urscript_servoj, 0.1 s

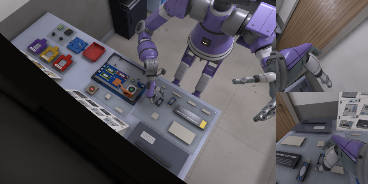R joints 29 39 -37 117 34 -56 65, 417 -58 40, -8 61 -79, 99 -6 -15, 43, tips 15 7 124, 15 86 126, 6 44 74, -10 40 66. L joints 85 49 -12 128 42 -102 120, 486 247 576, 79 -56 -24, -56 -82 5, 96, tips 15 12 123, 21 -106 124, 4 -106 125, -13 -107 122. Torso joints 500. Base. Camera 848 133 1089, -35 -28 -90, -58 81 -3
servoj([0.5001, 0.6747, -0.6509, 2.0360, 0.5991, -0.9737, 1.1353]) # right
rq_move(141) # right
set_thumb([0.015, 0.007, 0.124]) # right
set_index([0.015, 0.086, 0.126]) # right
set_middle([0.006, 0.044, 0.074]) # right
set_ring([-0.010, 0.040, 0.066]) # right
servoj([1.4829, 0.8480, -0.2180, 2.2416, 0.7366, -1.7717, 2.0885]) # left
rq_move(0) # left
set_thumb([0.015, 0.012, 0.123]) # left
set_index([0.021, -0.106, 0.124]) # left
set_middle([0.004, -0.106, 0.125]) # left
set_ring([-0.013, -0.107, 0.122]) # left
set_torso([0.500])
set_base([0.000, 0.000, 0.0000])

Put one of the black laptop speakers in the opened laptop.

servoj([0.4983, 0.6755, -0.6507, 2.0316, 0.5998, -0.9671, 1.1315]) # right
set_middle([0.006, 0.043, 0.073]) # right
set_ring([-0.010, 0.040, 0.065]) # right
servoj([1.4814, 0.8485, -0.2170, 2.2418, 0.7370, -1.7707, 2.0884]) # left
